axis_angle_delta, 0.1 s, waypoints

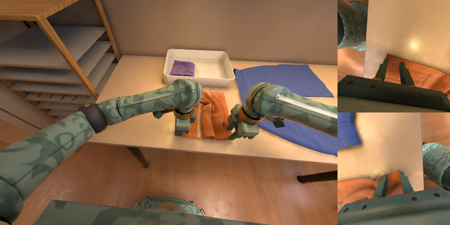R 442 -227 19, 0 2 -100, -100 0 0, 33. L 441 -21 16, -2 -1 -100, 100 2 -2, 31. Base. Head 5 55. Camera 211 6 463, 57 5 -82, 9 -100 0

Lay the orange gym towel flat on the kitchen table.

right position: 0.0 0.0 -0.2
left position: 0.0 0.0 -0.3; rotation: -0.55 -0.73 0.41 0.2; gripper: 3.1
base: 0.0 0.0 0.0
head: 0.2 -0.2
